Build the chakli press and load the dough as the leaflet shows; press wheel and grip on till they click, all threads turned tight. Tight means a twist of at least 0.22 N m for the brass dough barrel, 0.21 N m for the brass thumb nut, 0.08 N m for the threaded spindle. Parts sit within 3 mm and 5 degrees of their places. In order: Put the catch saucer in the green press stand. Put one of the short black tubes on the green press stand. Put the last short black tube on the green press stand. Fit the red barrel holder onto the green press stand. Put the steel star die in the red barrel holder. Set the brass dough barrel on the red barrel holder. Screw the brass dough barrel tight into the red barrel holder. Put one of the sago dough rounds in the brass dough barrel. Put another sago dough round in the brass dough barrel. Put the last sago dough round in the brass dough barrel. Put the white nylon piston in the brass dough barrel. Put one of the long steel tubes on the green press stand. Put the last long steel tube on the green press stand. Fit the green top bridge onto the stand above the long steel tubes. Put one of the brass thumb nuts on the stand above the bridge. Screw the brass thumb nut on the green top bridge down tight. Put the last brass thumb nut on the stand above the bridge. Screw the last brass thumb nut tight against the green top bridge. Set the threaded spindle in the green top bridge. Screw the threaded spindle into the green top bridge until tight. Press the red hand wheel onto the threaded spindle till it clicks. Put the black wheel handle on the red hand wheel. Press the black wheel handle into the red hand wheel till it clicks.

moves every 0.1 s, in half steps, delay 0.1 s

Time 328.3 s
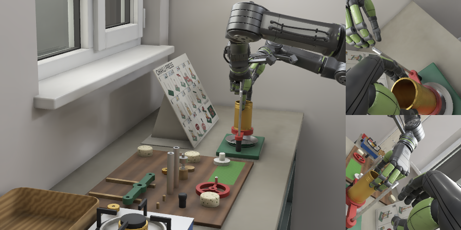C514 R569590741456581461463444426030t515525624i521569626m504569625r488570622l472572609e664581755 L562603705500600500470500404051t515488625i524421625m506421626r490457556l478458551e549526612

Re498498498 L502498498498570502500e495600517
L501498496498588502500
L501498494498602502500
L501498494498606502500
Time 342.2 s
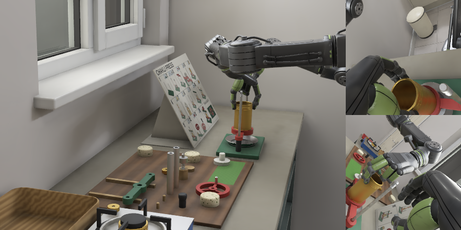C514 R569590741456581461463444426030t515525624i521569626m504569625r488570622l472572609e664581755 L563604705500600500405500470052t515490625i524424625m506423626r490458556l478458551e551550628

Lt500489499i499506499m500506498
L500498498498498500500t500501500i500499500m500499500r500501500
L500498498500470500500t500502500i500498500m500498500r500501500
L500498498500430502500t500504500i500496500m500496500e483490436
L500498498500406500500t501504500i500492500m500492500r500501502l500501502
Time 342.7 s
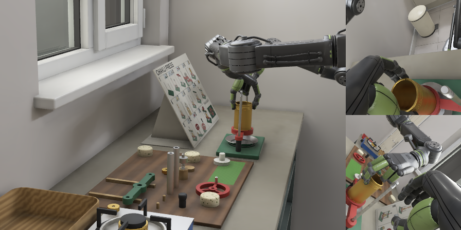C514 R569590741456581461463444426030t515525624i521569626m504569625r488570622l472572609e664581755 L563604705500600499407500462055t515492624i524422625m506422626r490458556l478458551e550550626

L500496500502404500500t501502500i500492500r500501504l500501503e486472431
L502496500504412499500t500497500i500496500m500497500l501502506e491462445
L502496500502424500500r500501506
L500498502502430500500l500500503
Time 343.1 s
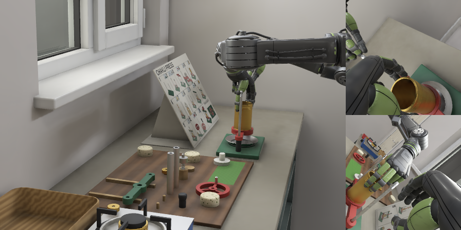C514 R569590741456581461463444426030t515525624i521569626m504569625r488570622l472572609e664581755 L562604705499600499452499412065t515495624i524414625m506414626r490459559l478460554e547544611

L500498502502432500500i499501500r500500504l500500502
L502498498502432498500r500500502l500500502e499496496
L502498498500430498500r500500502l501501502
L500498498500426500500
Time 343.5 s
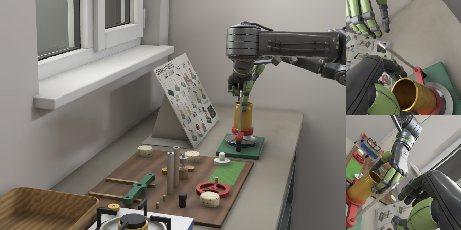C514 R569590741456581461463444426030t515525624i521569626m504569625r488570622l472572609e664581755 L562604705500600500501500400062t515492624i524415625m506415626r490460564l478460558e547539608

L498496502502418502500
L498498500502408500500
L500498500502402500500e510514569
L500496498502396500500
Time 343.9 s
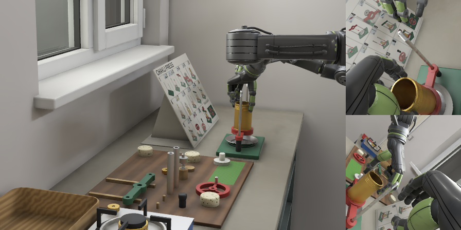C514 R569590741456581461463444426030t515525624i521569626m504569625r488570622l472572609e664581755 L562604705501600500557500418062t515492624i523415625m506415626r490460566l479461560e547542614

L500498498500394500500e523510593
L502498498500394498500
L501498496500394498500e535500593
L503500493498394498500e539468590
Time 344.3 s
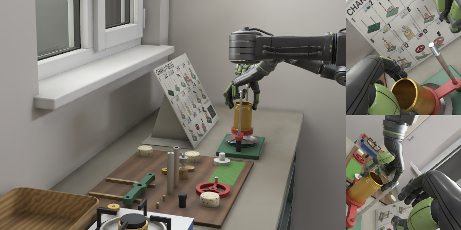C514 R569590741456581461463444426030t515525624i521569626m504569625r488570622l472572609e664581755 L561604705501600502598500481062t515492624i523415625m506415626r490460566l479461560e552545631

Re498500498 L501498496498394500500e544444585
L501498496500398500500e543456573
L502496498500434500500e529478545
L502496498500476500500
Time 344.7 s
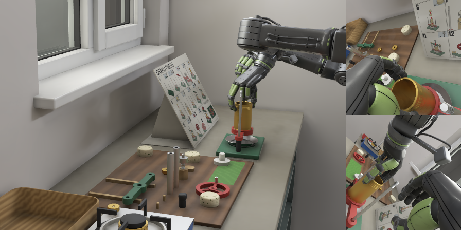C514 R569590741456581461463444426030t515525624i521569626m504569625r488570622l472572609e664581755 L561604704500600501583500556062t515492624i523415625m506415626r490460566l479461560e560537648

L501498496
hold
hold
hold
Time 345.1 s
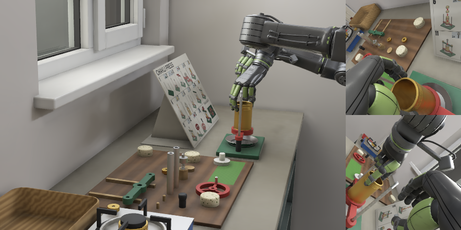C514 R569590741456581461463444426030t515525624i521569626m504569625r488570622l472572609e664581755 L561604704500600501576500565062t515492624i523415625m506415626r490460566l479461560e561536650

Lt500495500i500505500m500505500
L500498498500502500500
Li500505500m500505500
L500498498500510500500t500501500i500505500m500506500
L500498498500550500500t500499500i500501500m500501499
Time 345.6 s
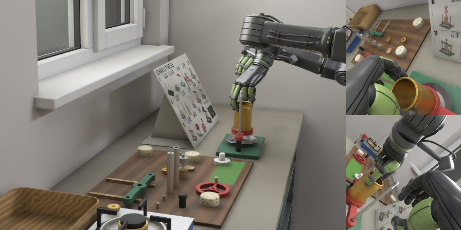C514 R569590741456581461463444426030t515525624i521569626m504569625r488570622l472572609e664581755 L561604704500600501577500564055t515490625i523419625m506419626r490460566l479461560e561536650

L500498500500594500500t501488499i500504499m500505498r500500499l500500499e474468454
L500498500500614500500t501476497i500508499m500509497r500500497l501500497
L500498500500618500500t502471495i499513498m500513497e463472420
L500496500500618500500r500500497l501499497
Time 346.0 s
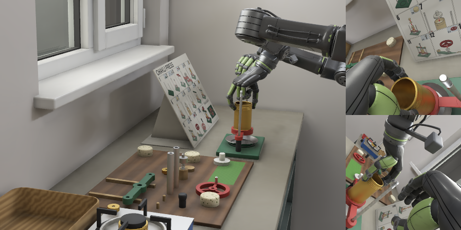C514 R569590741456581461463444426030t515525624i521569626m504569625r488570622l472572609e664581755 L561604705501600501599499511053t515488624i524421625m506420625r490460565l479461558e556531641

L502496500502614500500t501472494i499515498m500515496r500500497l501500497e469486406
L502496500502598502500l500500498
L502496500502582502500r500500497l500500498e488490439
L502496502500576500500
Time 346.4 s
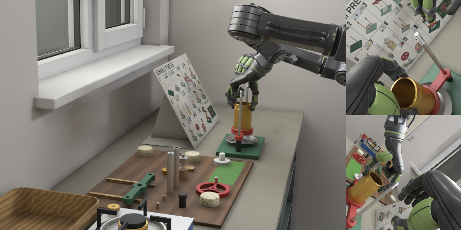C514 R569590741456581461463444426030t515525624i521569626m504569625r488570622l472572609e664581755 L562604705501600500576499435051t515487624i524421625m506421625r490460561l479461555e550527623

L504498501500574500500i498514498r500499497l500499498
L504498499500574500500
L504498497500572500500e504472491
L502498500500564500500t502471494m500514497r500499499l500499499
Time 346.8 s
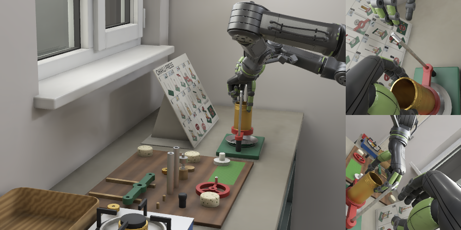C514 R569590741456581461463444426030t515525624i521569626m504569625r488570622l472572609e664581755 L562604705502600499529499404051t515488624i524422625m506421625r490459558l479460553e549525614

L502496500500554502500
L502496500500552502500e489550488
L502498500500558500500r499499499l500499499e485590485
L504498497500564500500
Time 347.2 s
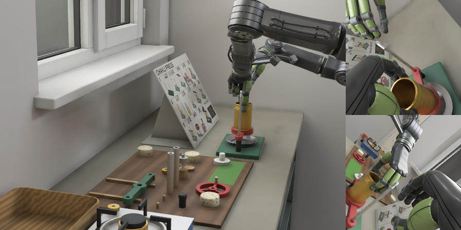C514 R569590741456581461463444426030t515525624i521569626m504569625r488570622l472572609e664581755 L562604705501600499487499401051t515488624i524422625m506421625r490459557l478459552e548526612

L504498497500568500500
L506498499500572500500
L505496497500574500500
L504496497500576502500
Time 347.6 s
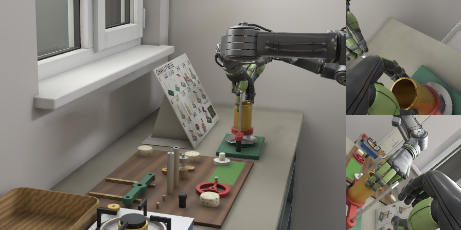C514 R569590741456581461463444426030t515525624i521569626m504569625r488570622l472572609e664581755 L562604705502600499441500419051t516488624i524422625m506421625r490458556l478458551e547541614

L504498497500576502500
L504496497500572500500
L504496497500550500500
Lt497471494r500499499
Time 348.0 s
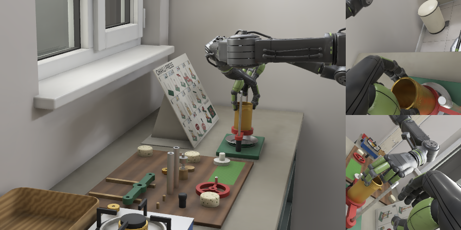C514 R569590741456581461463444426030t515525624i521569626m504569625r488570622l472572609e664581755 L562604705501600499406501466051t520488624i523421625m505422625r490458556l478458551e551547628

L501498496500494500500t493471494
L501498496
hold
hold
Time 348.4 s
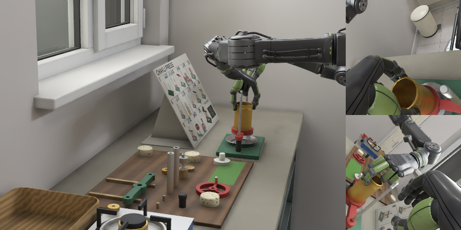C514 R569590741456581461463444426030t515525624i521569626m504569625r488570622l472572609e664581755 L562604705501600499406501465051t519488624i523421625m505422625r490457556l478458551e550547627

Lt493471494
Lt495481497i500509499m501508498
L502496498t499495500i500502500m500502500
Lt500501500i500498500m500499500
Lt500503500i500496500m500497500
L502490498t499506500i500494500m500493500r500500501l500500501
L502472500500500500500t497508500i500491500m501489500r500501504l501502503
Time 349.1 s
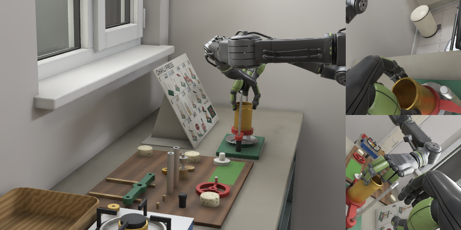C514 R569590741456581461463444426030t515525624i521569626m504569625r488570622l472572609e664581755 L562604705501600499406501465056t519490624i523419626m505420626r490457556l478458551e551547628

L500452498500496500500t497505500i500494500m501492500r500503505l501503504
L494434491500488500500t497501500m501497500r500502506l500501503
L486432482500478502500r500501503l500500502e489462466
L471464467500458502500r500500502l500500502e485474438
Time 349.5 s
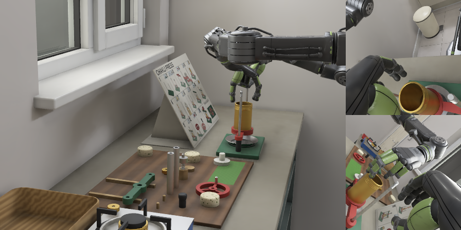C514 R569590741456581461463444426030t515525624i521569626m504569625r488570622l472572609e664581755 L562595705502600499408501462071t516497625i523411626m506411626r490460561l478460555e550543626

L456498454500442500500r500500502e485494415
L451514449500436500500t500499500l500500502e490498410
L451514451500436500500r500500502l501500502e496496411
L452512453502436500500r500500502e501494416
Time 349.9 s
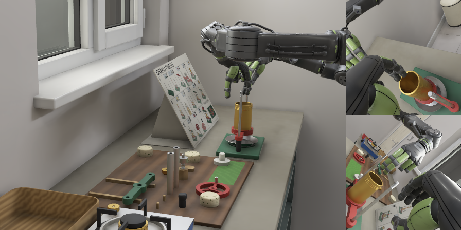C514 R569590741456581461463444426030t515525624i521569626m504569625r488570622l472572609e664581755 L552593695501600499433500426069t515496625i523411626m506411626r490460564l478460557e547539604

L452512453502436500500r500500502l501500501
L454512452500434500500l500500501
L454514452500434500500
L454512454500436502500
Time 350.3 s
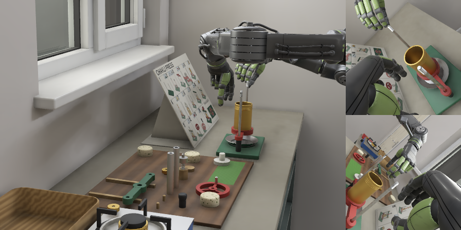C514 R569590741456581461463444426030t515525624i521569626m504569625r488570622l472572609e664581755 L543595686501600500470500405069t515495625i523411626m506411626r490460566l479460558e548538591

L454512454500436500500e513482454
L454512454500434500500l501501501e512486461
L454514454500434500500e512492467
L454518454500436500500e509498476
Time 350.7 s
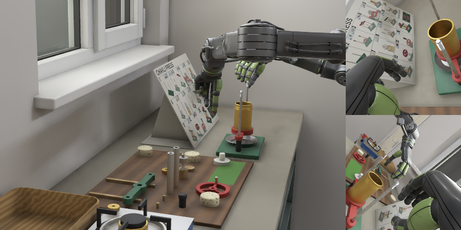C514 R569590741456581461463444426030t515525624i521569626m504569625r488570622l472572609e664581755 L531599675501600500524500403069t515495625i523411626m506411626r490460566l479461559e552534578

L452530453500436500500e507510482
L452546455500434502500
L459566459500442502500
L472582471500460502500
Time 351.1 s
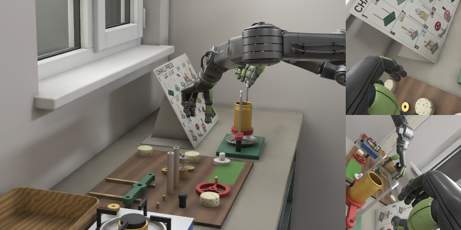C514 R569590741456581461463444426030t515525624i521569626m504569625r488570622l472572609e664581755 L521606666500600500562500422069t515495625i523411626m506411626r490460566l479461560e553537575

L485584485500476500500
L495568495
L500544500
L502520500
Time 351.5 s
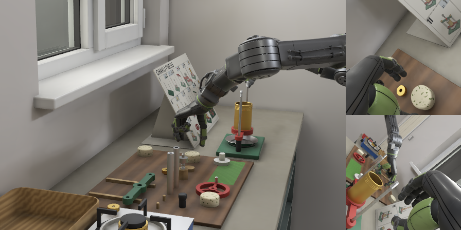C514 R568590741456581461463444426030t515525624i521569626m504569625r488570622l472572609e664581755 L517624662500600500577500436069t515495625i523411626m506411626r490460566l479461560e552545577

hold
hold
hold
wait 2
L504496501
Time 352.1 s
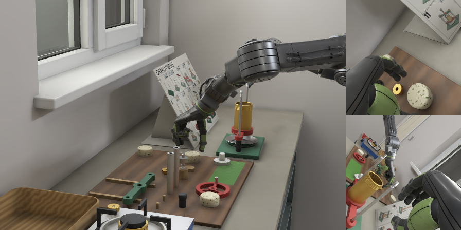C514 R569590741456581461463444426030t515525624i521569626m504569625r488570622l472572609e664581755 L517626662500600500577500436069t515495625i523411626m506411626r490460566l479461560e552545578

hold
L502496502
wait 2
L507506503
L509516506t500498500m500501499r500500499l500499499
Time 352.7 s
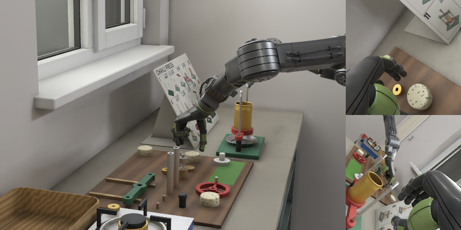C514 R569590741456581461463444426030t515525624i521569626m504569625r488570622l472572609e664581755 L517626662500600500577500436069t515495625i523411626m506411626r490460566l479461560e552545578

L509522506498500500500t500496500i500503500m500503500r501500500l500499500
L507524505t500498500i500501500m500501500r500500499l500500499
L504522501t499498500i500503500m500502500r500500501l500500501e496504513
L504518501t500498500i501500500r499500500l500500499
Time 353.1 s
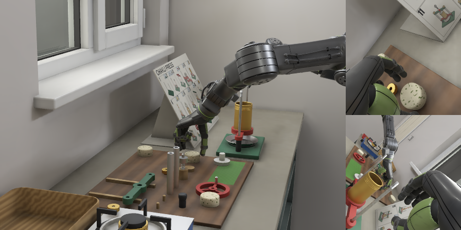C514 R569590741456581461463444426030t515525624i521569626m504569625r488570622l472572609e664581755 L518630663500600499577500436064t516493625i523413626m506413626r490460566l479461559e551548580

Lt499500500i500499500m500500499l500500501
Lt500498500i500501500m500501500r500500499l500500499
Lt500501500r501500500l500500501
Lt500500499
Lt500496500i500504500m500505500r500500501
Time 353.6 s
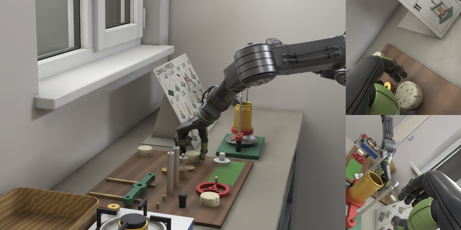C514 R569590741456581461463444426030t515525624i521569626m504569625r488570622l472572609e664581755 L519633663500600499577500436062t515492624i524414626m506415625r491460566l478461560e551548581

Lt500495500i500504500
L502498500t500495500i500504500m500505500
Lt500496500i500505500m500505500
Lt500496500i500505500m500505500
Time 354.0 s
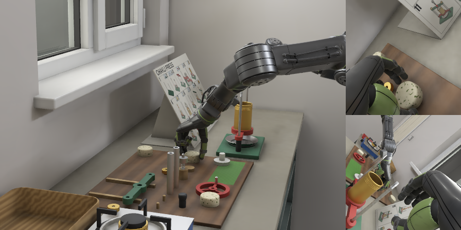C514 R569590741456581461463444426030t515525624i521569626m504569625r488570622l472572609e664581755 L519633663500600499577500436053t515487624i523419626m506420625r490460566l478461560e551548581

Lt500496500i500505500m500505500
Lt500496500i500505500m500505500
Lt500501500i500505500m501500500
Lt500499500i500501500m500501500
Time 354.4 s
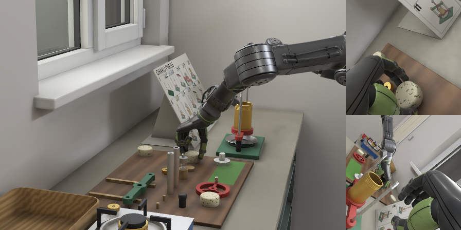C514 R569590741456581461463444426030t515525624i521569626m504569625r488570622l472572609e664581755 L519633663500600499577500436045t515484624i524424626m506425626r490460566l478461560e551548581

Lt500498500r500500499l501500499
L502496500t500496500m500502500r500500498l501500498
L502484500i500501500
L502468500r500499498l500500498
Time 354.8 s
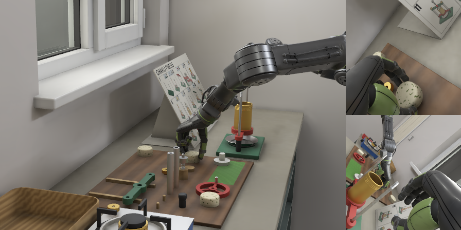C514 R568590741456581461463444426030t515525624i521569626m504569625r488570622l472572609e664581755 L518632663500600499577500436044t515484625i524424626m506425626r490460565l479461559e551548581

L502450500
L504432499
L504412499
L504396501
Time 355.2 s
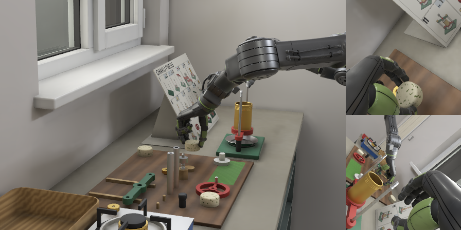C514 R568590741456581461463444426030t515525624i521569626m504569625r488570622l472572609e664581755 L518618663500600500577500436044t515484625i524425626m506425626r490459564l479461557e552542577

L507384505e507452484
L514378509500498500500
L532384526
L552398545500498500500
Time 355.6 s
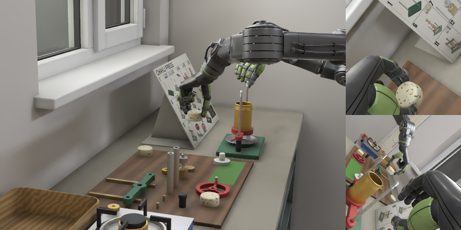C514 R569590741456581461463444426030t515525624i521569626m504569625r488570622l472572609e664581755 L520596665500600500577500437044t515484625i524425626m506425626r490459564l479461557e553535574

L570422565500496500500
L583442577500494500500e481462579
L590456584500494500500e484458593
L590460584500494500500i500502499m500502499e490460600
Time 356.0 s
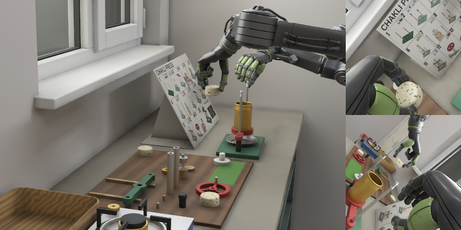C514 R568590741456581461463444426030t515525624i521569626m504569625r488570622l472572609e664581755 L535581679499600500579500439043t515483625i524425626m506425626r490459564l479461557e550527585

L590464584500494500500e497464607
L590470582500494500500t501497500e504468611
L582504573500494500500i500501500e507488607
L568536564502496500500e509506594
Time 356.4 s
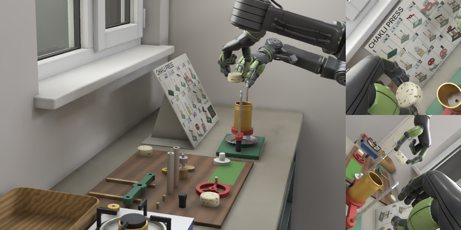C514 R569590741456581461463444426030t515525624i521569626m504569625r488570622l472572609e664581755 L554575697499600500582500443043t515484625i524426625m506426625r490459564l479461557e550519607

L540560539
L518568517
L504560501
L502542498
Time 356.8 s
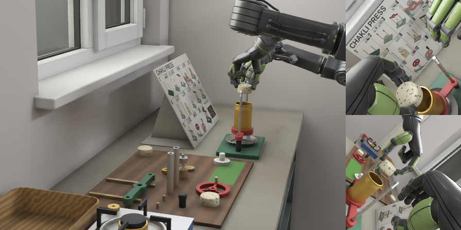C514 R569590741456581461463444426030t515525624i521569626m504569625r488570622l472572609e664581755 L562590705500600500583500444042t516483625i524426625m506426625r490459564l479461557e550525622

L501522496
hold
hold
hold
hold
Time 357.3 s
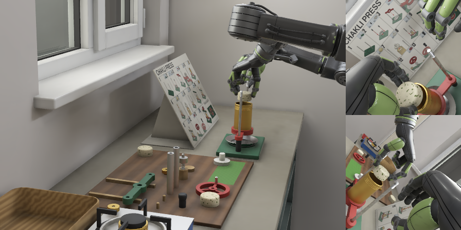C514 R569590741456581461463444426030t515525624i521569626m504569625r488570622l472572609e664581755 L562593705500600500583500444042t516483625i524426625m506426625r490459564l479461557e550527623

hold
L499498496
Lt499498499
hold
hold
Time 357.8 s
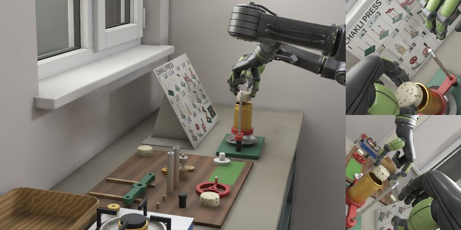C514 R569590741456581461463444426030t515525624i521569626m504569625r488570622l472572609e664581755 L562593704500600500583501444042t515483624i524426625m506426625r490459564l479461557e550527622

L502498500
L502500500500498498500
L500504502498498498500
L500504502498500498500
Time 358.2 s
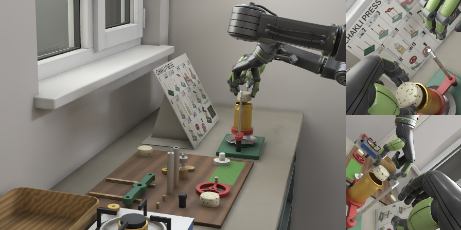C514 R569590741456581461463444426030t515525624i521569626m504569625r488570622l472572609e664581755 L562593705500600500583500445042t515483624i524426625m506426625r490459564l479461557e550527622

L502506500
L502506498500500498500
L500508498
L500506498
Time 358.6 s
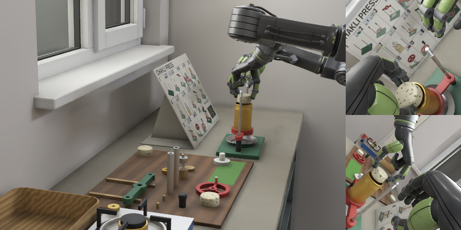C514 R569590741456581461463444426030t515525624i521569626m504569625r488570622l472572609e664581755 L562595705502600499583498444042t515483624i524426625m506426625r490459564l479461557e550529623

L502506498
L502508498
L502506500
hold
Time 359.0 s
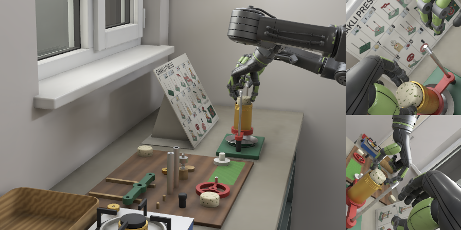C514 R569590741456581461463444426030t515525624i521569626m504569625r488570622l472572609e664581755 L562597705502600499583498444042t515483624i524426625m506426625r490459564l479461557e550529623

L502498498
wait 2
L500498498500502500500t500499500m500501500
Lt501500500i500501500m500501500
L502498498500502500500t500502500i500498500m500498500
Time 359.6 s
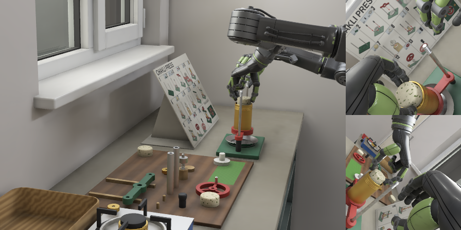C514 R569590741456581461463444426030t515525624i521569626m504569625r488570622l472572609e664581755 L562597705502600499583498444042t515483624i524426625m506426625r490459564l479461557e550530623

L502494498t500504500i500495500m500495500
L502476498t500510500i500489500m500489500r500500501l500500501e502484498
L500456498500498500500t500507500e503470495
L493436493r500500502l500500502
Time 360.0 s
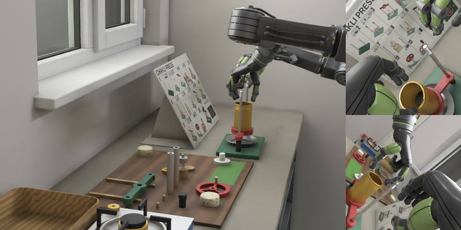C514 R569590741456581461463444426030t515525624i521569626m504569625r488570622l472572609e664581755 L562595705502600498582498443052t515488624i524421625m506421625r490459564l479461558e550528623

L477434488
L442474477
L407522464502502502500
L391548455e487534433
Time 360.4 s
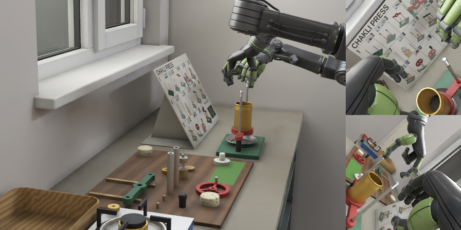C514 R569590741456581461463444426030t515525624i521569626m504569625r488570622l472572609e664581755 L556585703501600499583498444062t515492624i524415625m506415625r490459566l479461559e550523617

L389548455500502502500r500501500e492526440
L391546457500502502500
L393546456500502502500
L391546457500502502500
